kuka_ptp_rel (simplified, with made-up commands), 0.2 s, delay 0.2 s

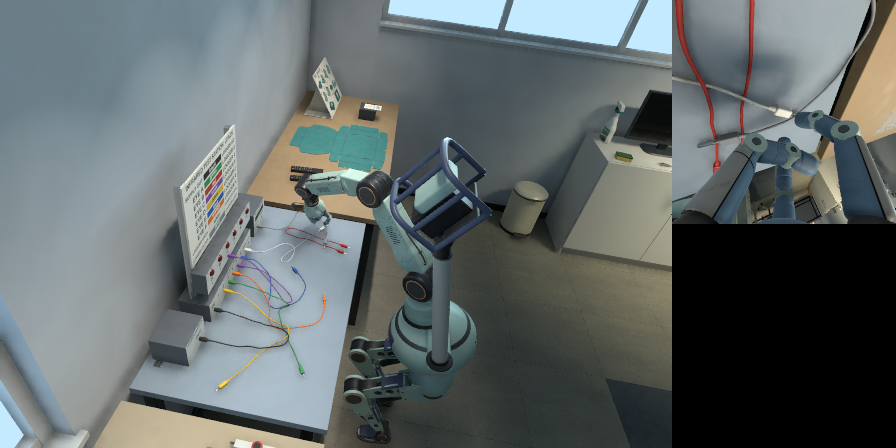R joints 30 24 86 -20 62 102, 406 -348 55, -22 -33 -92, -48 -78 40, 32, tips 0 27 107, 20 12 147, -19 11 147. Torso joints 104. Base. Camera 212 1174 1236, 6 -79 -61, -98 -16 10

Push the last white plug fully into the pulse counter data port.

PTP_REL {A1 -0.41, A2 1.03, A3 1.01, A4 -0.50, A5 -1.84, A6 0.86}
GRIP(31.9)
